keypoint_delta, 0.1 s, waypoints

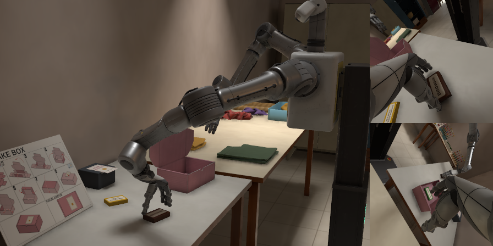R 140 438 2101, -28 96 2, -5 1 -100, 90, tips 10 -2 134, 25 105 136, 7 104 135, -12 105 132. L -86 607 1506, 0 100 0, -64 0 -76, 99, tips 9 6 134, 25 -108 136, 7 -109 136, -12 -110 132. Base. Camera 1429, 0 19 98, 100 -2 0

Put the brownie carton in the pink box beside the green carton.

R500500500500500505500500496t500500500i500500500m500500500r500499500 L503524498502501503496501496t500499501i500501500m499500500r500503500 B500500500
